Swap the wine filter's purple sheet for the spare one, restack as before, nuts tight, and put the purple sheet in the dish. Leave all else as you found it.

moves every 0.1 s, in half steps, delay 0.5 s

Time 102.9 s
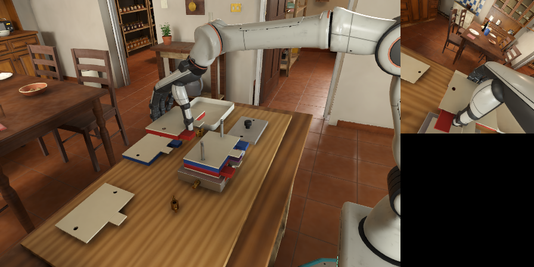C531 R468600433495599488416502554115t521498678i530633679m505636678r482638673l460635652e591534380

R452536526
R468522516
R485508508
R498500502502500502500l501500500
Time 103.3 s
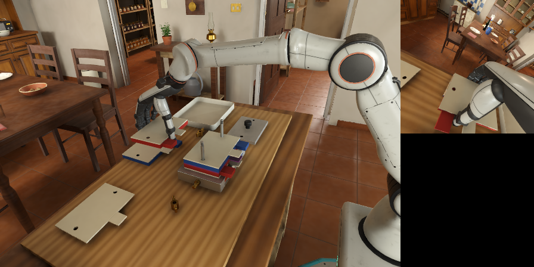C531 R452612441496599489416502554115t520498678i530633679m505636678r482639673l460635652e575545388

hold
hold
hold
R500510500502502500500
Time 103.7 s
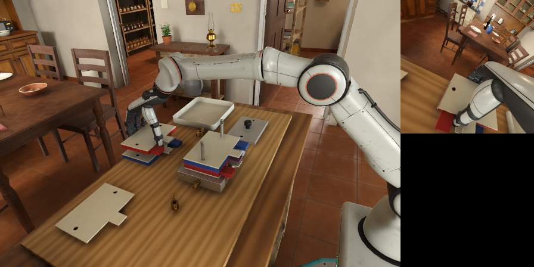C531 R442620446495599489416502554115t520498678i530633679m505636678r482639673l460635652e567553392

R500522500
R500528498502502500500
R502522500t500528502i499484501m500492500r501496500l500498501
R502512498t500509501i500495500m500497500r500499500l499500500
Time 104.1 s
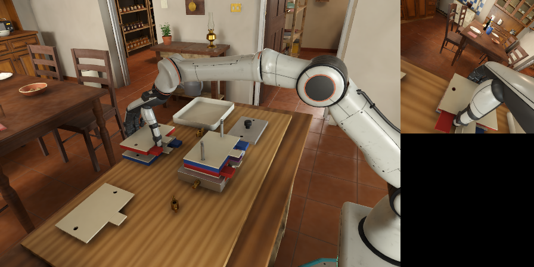C531 R442620446494599489416501554115t520498678i530633679m506636678r482639673l461635652e568553392

R502502500t500499500i500501500m500501500r500501500l500501500
Rt500499500i500501500r500501500
Rt500499500i500502500m500502500r500502500l501502499
Rt500499500i500502500m500503500r500503500l500503499
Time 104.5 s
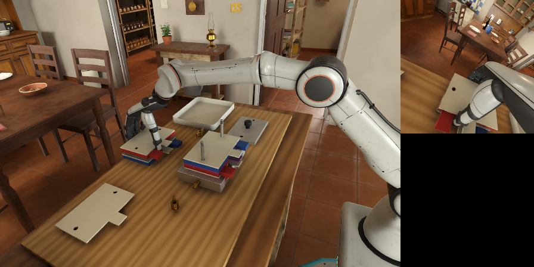C531 R441625446494599491416500555115t520498678i530633679m506636678r483639673l461635652e567553391

Rt500496499i500507500m500508500r500506500l500505498
Rt501492498i500510500m500508500r500506500l499505497
Rt501492498r500505500l499506497
Rt501495499l499507496
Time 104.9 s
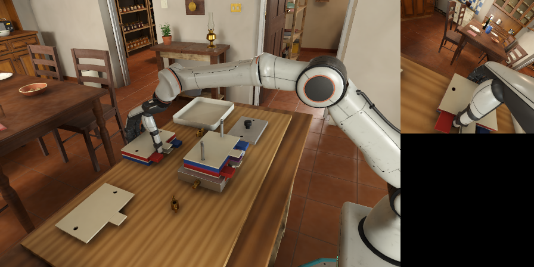C531 R441627447494599491416500555120t520495678i530635678m505638678r483640673l461636652e567553391

R502496498i500501500l500504498
R502480498t501499500
R502460498
R504436499t501499500
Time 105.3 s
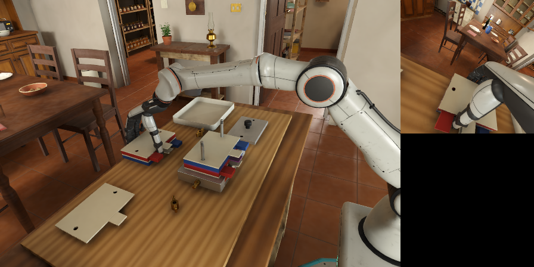C531 R441627447494599491416500555135t521489677i530645678m505646678r482646673l461641649e567553391

R510426497
R524434489
R541452479t500501500
R563468468498500500500t500501500
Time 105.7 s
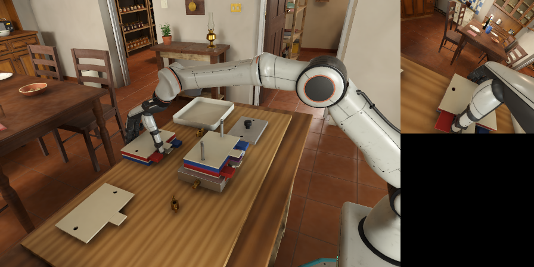C531 R441624446494599491416500555136t521486676i530647678m505647678r482648673l461644647e568553391

R580478461
R591480454498500500500
R591480452498500500500
R591482454
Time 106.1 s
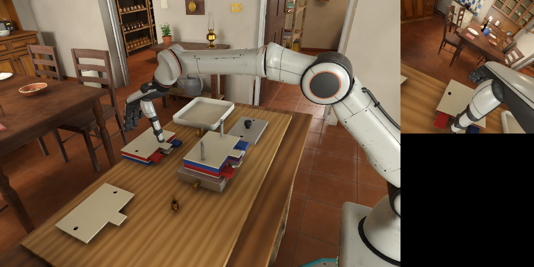C531 R445610445494599491416500555136t522486676i530647678m505647678r482648673l461644647e573547388

R593484454
R593482452498500498500
R593482452496500497500
R589482456
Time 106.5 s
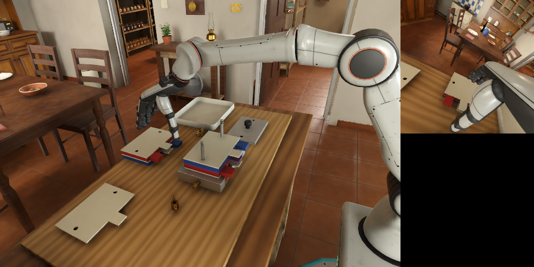C531 R462605436492599490417499555136t522487676i530647678m505647678r482648673l461644647e591534379

R584486459
R567500467498500498500
R548516476
R528528488
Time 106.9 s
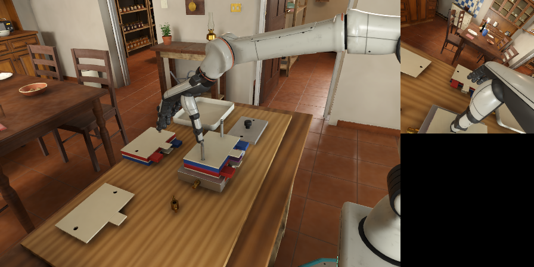C531 R480602427492599490417498556136t522487676i530647678m505647678r482648673l461644647e606528371

R513532496
R504520499
R500506500
hold
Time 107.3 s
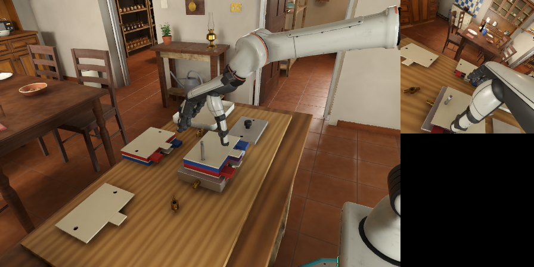C531 R497600417491599490417498556136t522486676i530647678m505647678r482648673l461644647e624525362

hold
R502510500
R502522500
R502530500498498500500
